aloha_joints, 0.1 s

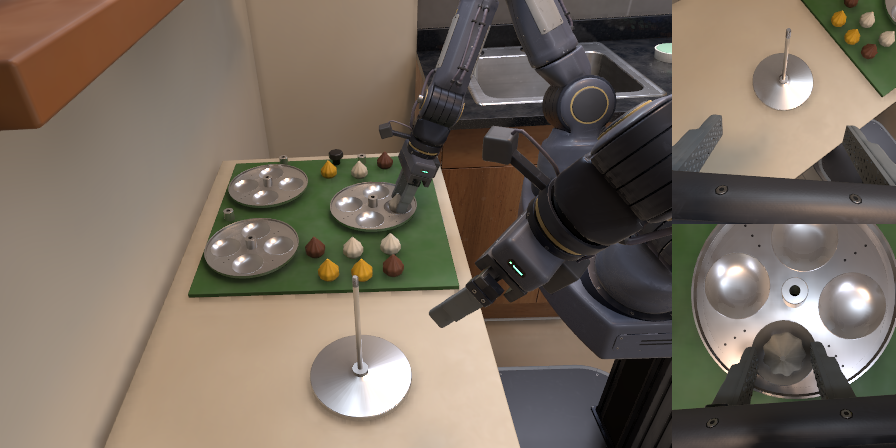R joints 2 28 10 130 -86 24 78, 413 -169 37, 36 3 -93, 9 -100 0, 47. L joints 20 -7 -12 102 17 66 -82, 382 370 283, 44 -36 -82, -64 -77 0, 110. Torso joints 534. Base. Camera 496 783 659, 5 -81 -58, -100 -2 -6
[0.356, -0.130, -0.213, 1.772, 0.294, 1.153, -1.425, 1.00, 0.035, 0.484, 0.170, 2.276, -1.506, 0.410, 1.370, 0.43, 0.534, 0.000, 0.000, 0.000]

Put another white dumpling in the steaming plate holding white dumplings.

[0.356, -0.132, -0.214, 1.773, 0.294, 1.154, -1.426, 1.00, 0.040, 0.451, 0.191, 2.274, -1.416, 0.424, 1.287, 0.43, 0.534, 0.000, 0.000, 0.000]
